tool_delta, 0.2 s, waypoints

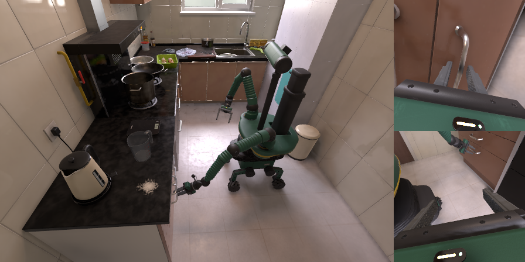R 268 1030 1400, -30 54 -79, -95 -13 27, 110. L -146 1262 743, -84 53 -5, 53 85 4, 36. Base. Camera 1607, 1 64 77, 100 -1 0

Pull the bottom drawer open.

R500500500500500500500 L499500503500500500500 B500500500
